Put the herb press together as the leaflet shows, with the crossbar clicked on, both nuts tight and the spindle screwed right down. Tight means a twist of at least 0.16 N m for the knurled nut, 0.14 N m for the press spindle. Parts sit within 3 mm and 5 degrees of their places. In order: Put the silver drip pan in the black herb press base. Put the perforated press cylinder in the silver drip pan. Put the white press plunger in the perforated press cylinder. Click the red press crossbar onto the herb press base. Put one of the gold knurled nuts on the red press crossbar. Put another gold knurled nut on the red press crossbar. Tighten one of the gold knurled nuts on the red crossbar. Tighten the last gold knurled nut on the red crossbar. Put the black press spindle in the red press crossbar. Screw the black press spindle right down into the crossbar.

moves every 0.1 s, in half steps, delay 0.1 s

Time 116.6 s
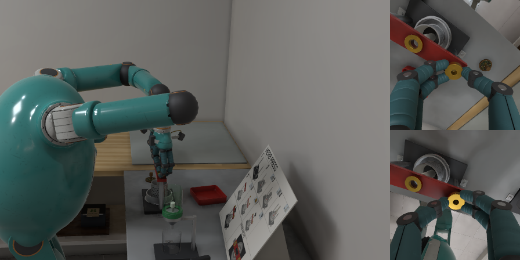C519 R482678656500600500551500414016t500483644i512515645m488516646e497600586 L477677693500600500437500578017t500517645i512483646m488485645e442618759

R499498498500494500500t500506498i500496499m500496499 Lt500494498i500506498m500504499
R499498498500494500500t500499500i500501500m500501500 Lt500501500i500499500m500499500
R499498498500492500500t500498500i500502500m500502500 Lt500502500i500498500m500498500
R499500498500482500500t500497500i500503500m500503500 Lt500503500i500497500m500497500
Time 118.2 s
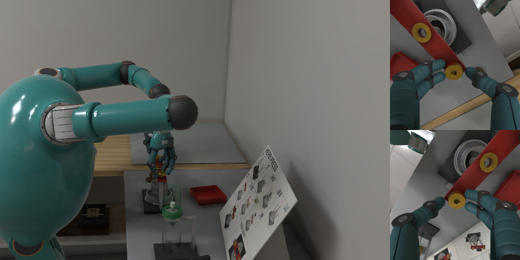C519 R482678655500600500557500582031t500475645i512523646m488524646e497603584 L477677692500600500412500548031t500525645i512477646m488477646e442617758

R500500500500394500500 L500500500500396500500
R501500502500396500500e500500500 L500500497500396500500
R503500500499396498500 L500500497502396499500
R503500500499394498500 L502500499502396499500
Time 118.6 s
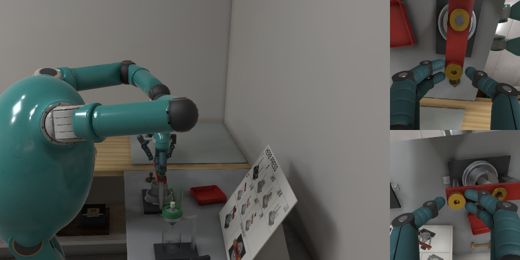C519 R482678655500600500480500598031t500475645i512523646m488524646e498605584 L477677692500600500404500471031t500525645i512477646m488477646e442616758

R501500502500394500500 L502500499500396500500e499490498
R501500502500396500500 L502500499500396500500
R500500500499396498500 L502498499500396500500
R500502500499394498500e502502503 L500502500500396500500
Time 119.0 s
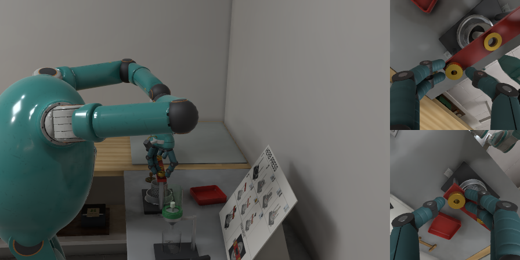C519 R483678656500600501416500554031t500475645i512523646m488524646e498606584 L477677692500600500453500412031t500525645i512477646m488477646e442614757

R501500502499394498500 L502500499502396499500
R501498502500396500500 L502500499502396499500
R500498503500396500500 L503498500500396500500e497488500
R498500501499394498500 L501500502500396500500
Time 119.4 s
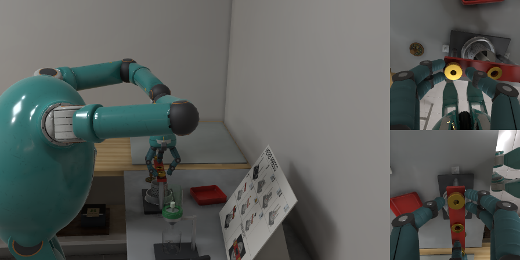C519 R483678656500600500403500477031t500475645i512523646m488524646e498607584 L478677692500600500531500405031t500525645i512477646m488477646e443614757

R498500501499394498500 L501498502500396500500
R498502501500394500500e501502502 L501502502500396500500
R498500501500394500500 L501500502502396499500
R498500501499396498500 L501500502502396499500
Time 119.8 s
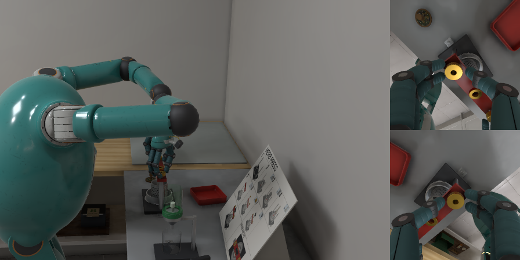C519 R483678656500600500450500414031t500475645i512523646m488524646e498608584 L478677692499600500589500455031t500525645i512477646m488477646e443613757

R498500501499402498500 L501498502500396500500
R500500500500440500500 L500500503500396500500
R500500500500480500500 L500500503500396500500e497486500
L498500501500398500500
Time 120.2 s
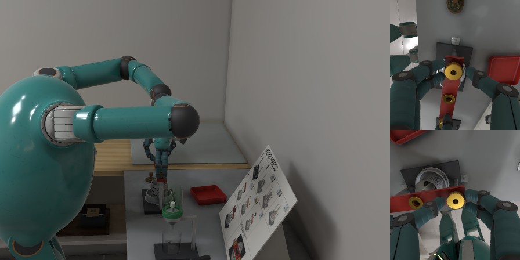C519 R482678656500600500504500400031t500475645i512523646m488524646e499609584 L478677693500600500595500532031t500525645i512477646m488477646e442612757

L498500501502398499500
L498502501500396500500
L500500500500396500500
L498498501500396500500
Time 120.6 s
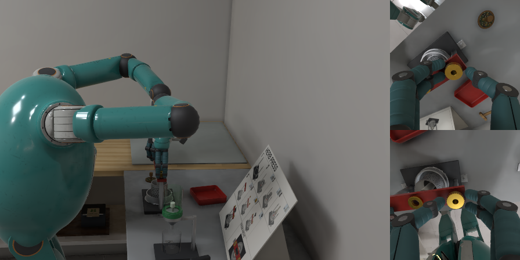C519 R482678656500600500504500400031t500475645i512523646m488524646e499609585 L478677693500600500544500590031t500525645i512477646m488477646e442609757

L497498500500404500500
L500500500500440500500
L500500500500478500500
hold
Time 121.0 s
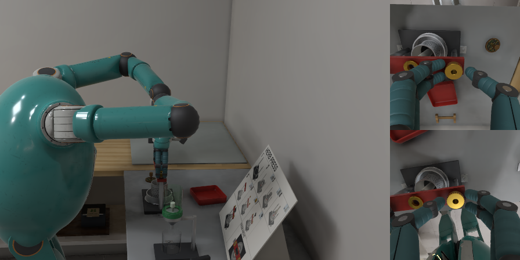C519 R482678656500600500504500400031t500475645i512523646m488524646e499609585 L478677693500600500488500599031t500525645i512477646m488477646e442608757

hold
R500500500500502500500t500503500i500497500m500496500 Lt500497500i500503500m500503500
R502500499500504500500t500508500i500493500m500493500 Lt500489500i500510500m500510500
R502500499500504500500t500506499i500496499m500496499 Lt500494498i500504499m500504499
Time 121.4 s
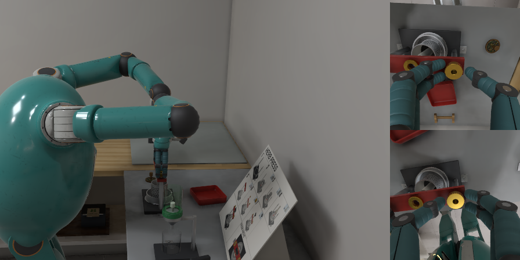C519 R482678656500600500502500400026t500478645i512521646m488521646e499609584 L477677693500600500488500599025t500522645i512479646m488480646e442608757

R500500500500504500500t500499500i500498500m500498500 Lt500499500i500501500m500502500
R500500500500506500500t500498500i500496500m500496500 Lt500495498i500504499m500504499
R500500500500512500500i500497501m500497501 Lt500485495i500511497m500512497
R500500500500548500500i500496500m500496500e499490498 Lt500476490i500518493m500519493
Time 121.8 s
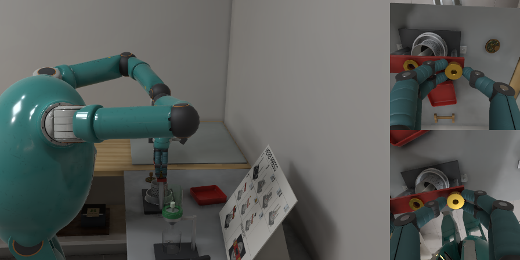C519 R482678656500600500498500400023t500478645i512518646m488518646e499609584 L477677693500600500489500599021t500519645i512482646m488482646e442608757

R501500502501586502500t500504499i500498499 Lt500476489i500518493m500519492
R503500500501602502500t500513495i500491496m500490496 L500500500500502500500t500476489i500518493
R502500499500606500500t500522491i500485493m500484493 L500500500500504500500m500519492
R500500500500608500500t500523490i500483493m500481492e498492501 L500500500500506500500
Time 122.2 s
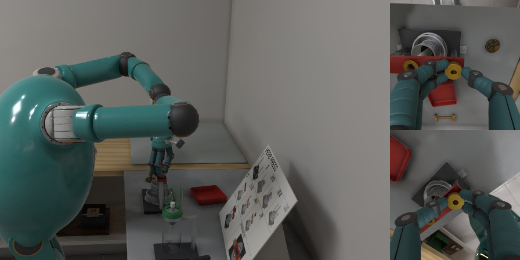C519 R483678656500600500439500421018t500481644i512515646m488517646e498608584 L477677693500600500490500599018t500518645i512483646m488483646e442608757

R500498500500608500500t500520491i500485494m500483493 L500500500500506500500
R502498499500606500500t500514494i500488496m500487495 L500500500500506500500
R502498499500606500500 L500500500500512500500
R502498499501608502500e499490498 L500500500500548500500
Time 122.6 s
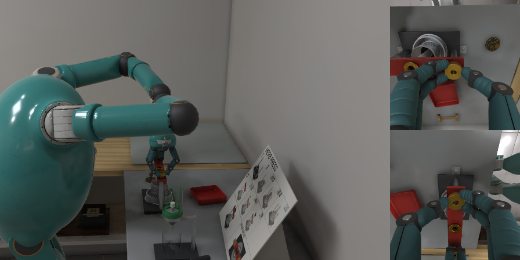C519 R483678656500600500401500490017t500482644i512515646m488517646e498607584 L478677693500600500495500600018t500518645i512483646m488483646e442608757

R500498497503608500500t500517493i500486495m500484494 L502500499500586500500
R500498497500606500500t500519492i500484494m500482493 L502500499500602500500e502502499
R502498499500606500500t500521490i500482492m500480492 L502500499500606500500
R502498499500608500500 L502500499500608500500
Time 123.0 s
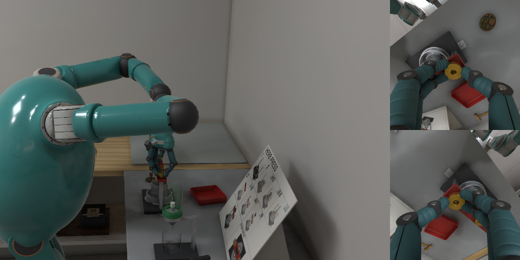C519 R483678656500600500424500565016t500483644i512515646m488517646e498606584 L478677693500600500555500583018t500517645i512483646m488483646e442609757

R499498498500608500500 L500500497500606500500
R499498498500608500500e498490501 L499502498500606500500
R500498497500606500500 L499500498500608500500
R500498497500606500500 L499500498500608500500
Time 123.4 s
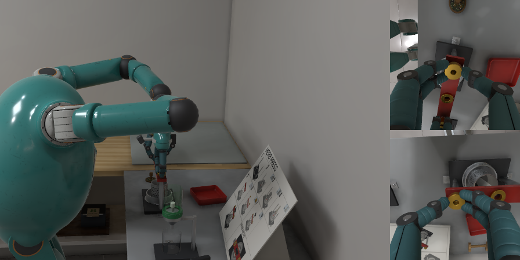C519 R482678656500600500496500600016t500483644i512515646m488517646e498605584 L478677692500600500598500517018t500518645i512483646m488483646e442611757

R502498499500608500500e498492501 L499500498500606500500
R500498497501608502500 L499500498500606500500
R500498497501606502500 L499502498500606500500
R500498497498606501500e500490503 L499500498500606500500
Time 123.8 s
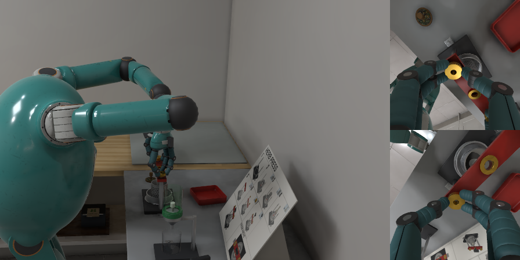C519 R482678656500600501570499572016t500483644i512515646m488517646e497604584 L478677692500600500580500440018t500518645i512483646m488483646e442613757

R500498497498608501500 L497500500500606500500
R499498498500608500500 L497500500500606500500
R499498498500608500500 L497500500500608500500
R500498497501608502500e497490502 L498500501500608500500
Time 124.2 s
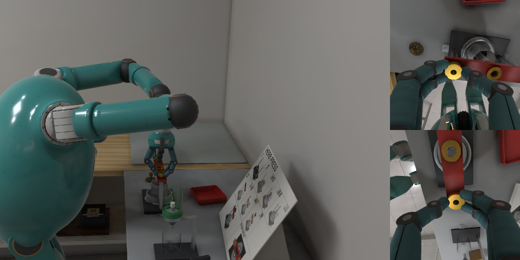C519 R482678656500600500600500499016t500483644i512515646m488516646e498603585 L478677692500600500512500401018t500518645i512483646m488483646e443614758

R500498497500606503500 L498500501500606500500
R499498498498606501500 L498500501500606500500e499498498
R499498498500600500500 L498500501500608500500
R499498498500562500500 L498500501500606500500
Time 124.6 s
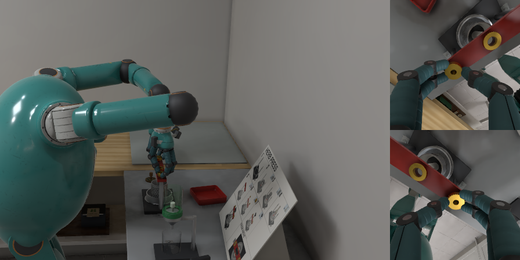C519 R482678657500600500568500427016t500483644i512515646m488516646e497601586 L477677692500600500436500423018t500518645i512483646m488483646e442615758

L498500501500606500500
L501500502500608500500
R498498497500500500500 L501500502500606500500
L500500500500606500500
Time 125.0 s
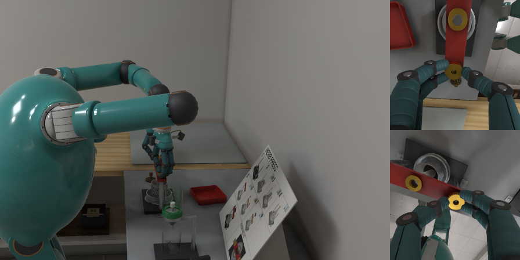C519 R482678657500600500554500416016t500483644i512515646m488516646e497601586 L477677692500600500400500494018t500518645i512483646m488483646e442616758

L500500500500606500500
L500500500501606502500
L500500500501600502500
L500500500500562500500
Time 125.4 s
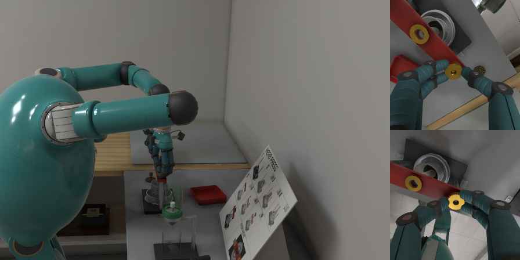C519 R482678657500600500554500416016t500482644i512515646m488516646e497601586 L477677693500600500426500567018t500518645i512483646m488483646e442617758

L500500500500522500500
hold
hold
Rt500516493i500486494m500485494 L499500498500498500500t500482493i500514495m500514495
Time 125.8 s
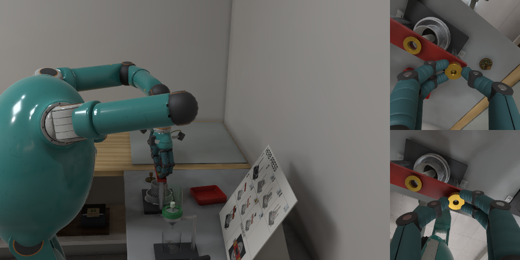C519 R482678656500600500554500416016t500482644i512515646m488516646e497601586 L477677693500600500440500580018t500518645i512483646m488483646e442618758

Rt500506498i500495498m500495498 L500500500500496500500t500494498i500505499m500505499
Rt500499500i500501500m500501500 L500500500500494500500t500501500i500499500m500499500
Rt500498500i500502500m500502500 L500500500500492500500t500502500i500498500m500498500
Rt500497500i500503500m500503500 L500502500500484500500t500503500i500497500m500497500
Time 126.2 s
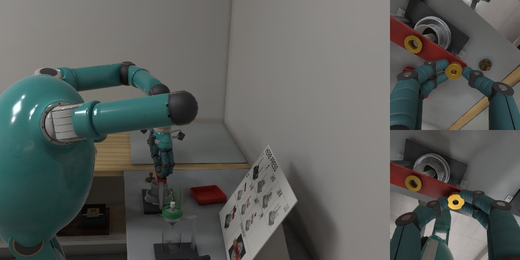C519 R482678656500600500554500416019t500480645i512516646m488518646e497601586 L477677693500600500437500578021t500520645i512482646m488482646e442617758

Rt500497500i500504500m500504500 L499502498500470500500t500503500i500496500m500497500
L499500498500438500500
R500500500t500500499 L499498498500410500500t500502500m500497500e500490500
R501500502500498500500t500501500 L499498498500398500500t500502500i500498500
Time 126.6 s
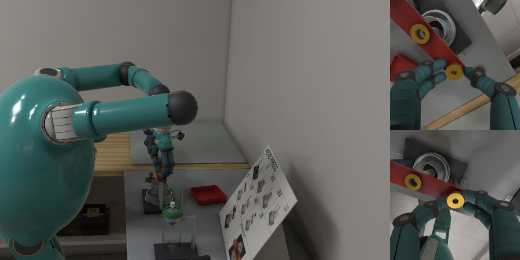C519 R482678656500600500554500416026t500477645i512520646m488521647e497600586 L477677692500600500414500551027t500523645i512478646m488479646e442618758

R501500502500496500500t500499500i500503500m500502500 L499500498500396500500
R500500500500494500500t500498501 L500500500502396499500m500499500
R500500500500492500500m500502500 L502500499502396499500t500501500
R500500500500484500500t500498501 L500500497500396500500
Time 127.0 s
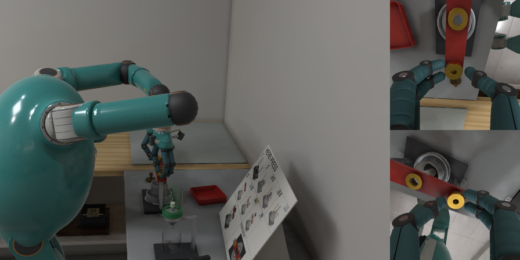C519 R482678656500600500558500418029t500476645i512523646m488523647e497601586 L477677692500600500406500465031t500524645i512476646m488477647e442616758

R500500500500470500500i500501501 L500500497500394500500
R499500498500438500500 L502500499500394500500e500490500
R499500498500408500500i500501500 L503498500502396499500
R499500498500396500500e499500498 L503498500502396499500
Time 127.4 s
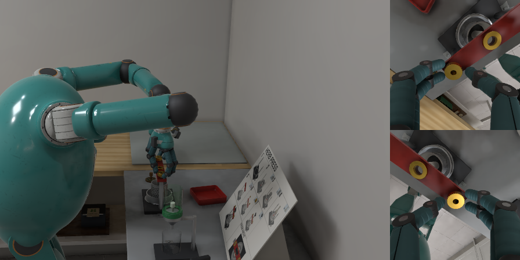C519 R482678656500600500588500452031t500475645i512524647m488524647e497602585 L477677692500600500460500408031t500525645i512476646m488477647e443615757

R502500499499394498500 L502500499500396500500
R502498499499394498500 L500500500499396498500
R499500498500394500500 L500502500500394500500
R500500497500392500500 L503500500500394500500
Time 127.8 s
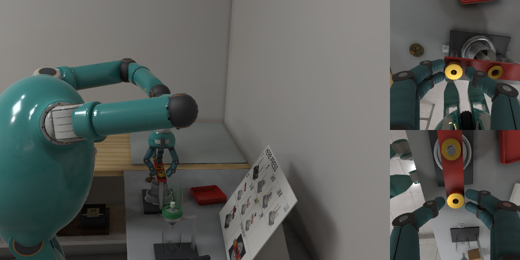C519 R482678656500600500595500530031t500475645i512524646m488524647e497603585 L478677692500600500538500408031t500525645i512476646m488476647e442614757

R502500499500392500500e500500497 L503500500500396500500
R502500499499394498500 L501500502502396499500e500488500
R502500499499394498500 L500500503502396499500
R502498499500392500500 L501498502500396500500
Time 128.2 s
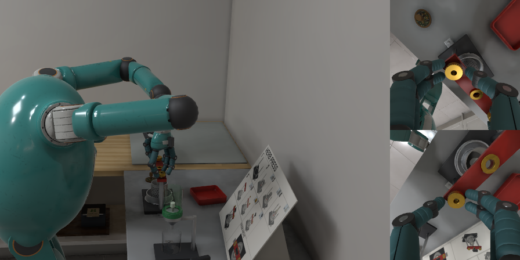C519 R482678656500600500543500590031t500475645i512524646m488524647e497603584 L478677692500600500593500463031t500525645i512476646m488476647e442612757

R502500499500392500500 L501500502500396500500
R503500500499394498500 L501500502500394500500
R501500502499394498500e501500502 L498500501500394500500
R501500502500394500500 L498500501500396500500e497488500
